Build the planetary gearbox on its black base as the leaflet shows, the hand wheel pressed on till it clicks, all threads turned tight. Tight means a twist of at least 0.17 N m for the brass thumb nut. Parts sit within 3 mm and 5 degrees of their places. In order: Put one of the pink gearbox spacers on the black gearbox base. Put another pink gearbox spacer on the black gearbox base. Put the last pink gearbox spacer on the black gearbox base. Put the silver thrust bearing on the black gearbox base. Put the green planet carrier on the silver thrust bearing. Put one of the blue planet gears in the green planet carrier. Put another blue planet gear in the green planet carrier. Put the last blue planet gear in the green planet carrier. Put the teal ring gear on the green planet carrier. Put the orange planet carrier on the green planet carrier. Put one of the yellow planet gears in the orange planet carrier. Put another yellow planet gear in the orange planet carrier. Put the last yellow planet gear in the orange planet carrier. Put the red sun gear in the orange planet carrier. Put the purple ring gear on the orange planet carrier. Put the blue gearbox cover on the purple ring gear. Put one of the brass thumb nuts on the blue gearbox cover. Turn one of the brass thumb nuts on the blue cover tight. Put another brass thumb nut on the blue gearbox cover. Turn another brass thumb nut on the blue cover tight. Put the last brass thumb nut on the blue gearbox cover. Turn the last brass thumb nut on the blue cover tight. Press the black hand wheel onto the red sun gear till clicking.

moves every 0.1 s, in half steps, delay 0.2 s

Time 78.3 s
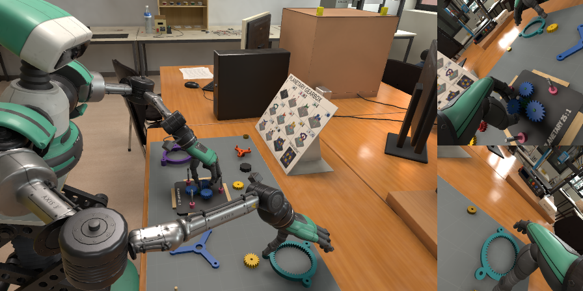C529 R549649383499600500597501524096t515473614i521619616m504620617r487620613l471618591e454591332 L490650454500600500403500523031t514480625i524434626m506434626r490458557l478459551e425599535

R498524501t500503502i500496503m500494503r500494504l500496504 L503434501t500507500i500490500m500490500r500502502l500501501e508468503
R498520501t500504502i500495503m500494503r500494503l500496504 L508416509500498500500t500511500i500486500m500486500r500502506l500502505e509458505
R500510500t500504502i500494503m500494503r500494503l500495504 L527434543500492500500t500515500i500483500m500483500
Rt500504502i500494503m500501500r500494503l500496503 L546466574500488500500t500513499i500485499m500485499l500501503
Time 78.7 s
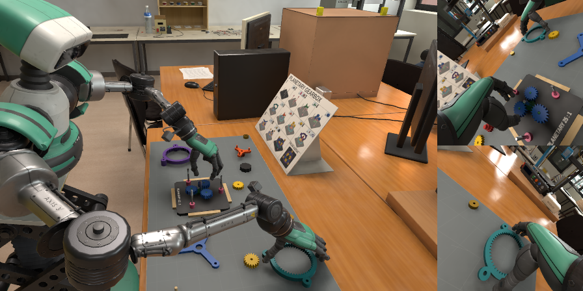C529 R549655383499600500597501524096t515476617i521614620m504613622r487613619l472613596e454594333 L491639454500600500403500523043t515484625i524426626m506426626r490459558l478459552e426596536

R500500500t500504503m500502499r500495502l500496503 L558488595500484500500t500507499r500500502l500500502
Ri500501499r500495501l500496503 L561498598500484500500t500502500r500500502
Rt500502500i500499500m500497501r500498500l500494504 L560508596500484500500r500500502l501500502
R500498500t500507502i500496502m500495502 L559514594502484499500r500500502e488496512
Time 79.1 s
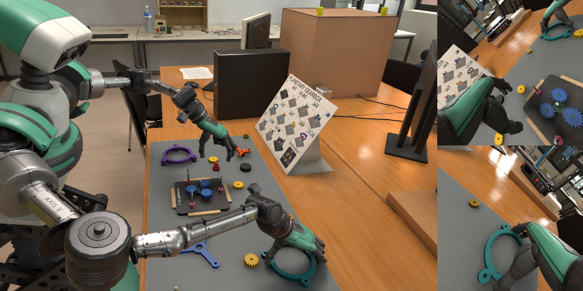C529 R549656383499600500597501524096t515480619i521609622m504612623r488606622l472608600e454594333 L501633470500600500401500514074t515498624i524409625m506409625r490460563l478461557e423591539

R500484500t500512503i499493503m500494502r500498501 L559522594502484499500r500500502l500500502e492496508
R495468504500502500500i499492502r500497501 L559526594499482498500l500500502
R474460526499508498500t499512503i499489504m500492502l500498501 L559528592499482498500
R450466551500514500500t498510502e496484491 L558528591501484497500
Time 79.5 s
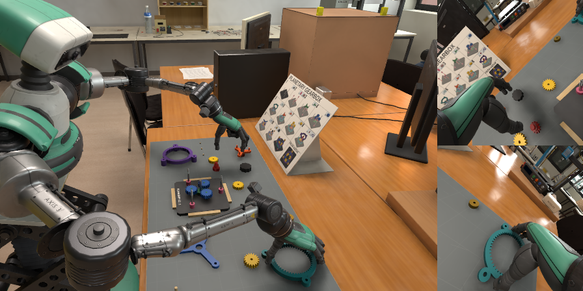C529 R549654383499600500597501524096t516484621i521610622m504610624r487606622l472603603e454594333 L514637490500600501400500502075t515498625i524408625m506409625r490460566l478461559e421590542

R434478569500518500500i500488504r501496501 L554528588502484499500
R428484576498520501500 L549528579502484499500
R425482579498522501500 L535532552
R428468576500522500500 L520530526499496498500
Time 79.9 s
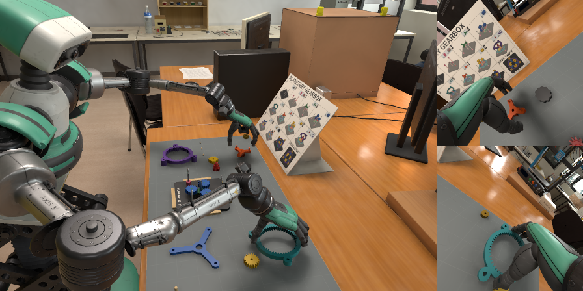C529 R538648394500600500599500513096t516484621i521610623m504610624r487606622l472601604e454591331 L525642509500600501400500490074t515498625i524408625m506409625r490460566l478461560e422591540

R431454573501520502500e519490525 L506518508
R431448573501518502500t497510502e525484533
R429452573501518502500 L499500498
R428460576499520503500
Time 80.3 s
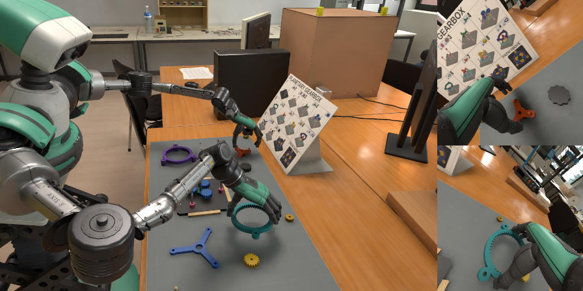C529 R524641409500600500600500498096t516484621i522610623m504610624r487606622l472601604e456591334 L529647515500600501401500487074t515498625i524408625m506409625r490460566l478461560e424594538

R427474579499522503500
R426488581498522501500
R422496583500522500500e531508583
R423498580501522502500e527506589
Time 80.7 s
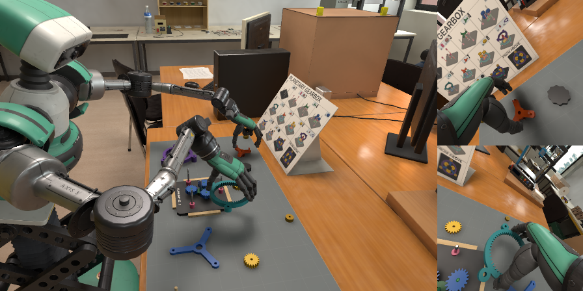C529 R508634425500600500598500482096t515484621i522609623m504609624r487606622l472601604e462590345 L529648515500600501401500487074t515498625i524408625m506409625r490460566l478461560e424594538

R426500577501522502500e521496591 L498498501
R434500569499520503500t496510502i499490503m501493501r501496501e517476586
R451504549498514501500e511472563
R472510527e504484535
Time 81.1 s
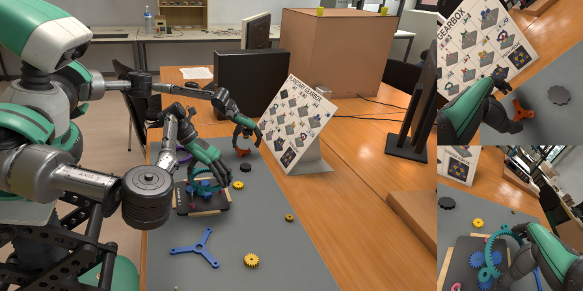C529 R493634442500600500594500467096t515484621i522609623m504609624r487606622l472601604e468591363 L529647515500600501401501487074t515498625i524408625m506409625r490460566l478461560e424594538

R489508511501502502500e502494514
R497502503
Rt499510502
hold
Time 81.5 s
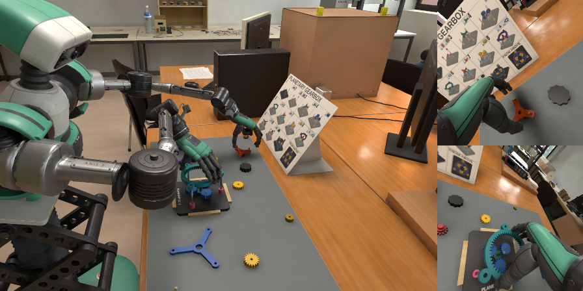C529 R488636447500600500592500462096t514483621i522609623m504609624r488606622l472601604e469587372 L529648515500600501401501487074t515498625i524408625m506409625r490460566l478461560e424594538

hold
hold
R504502498504500498500
R504506498507500497500e501492487
R501508497e501486491
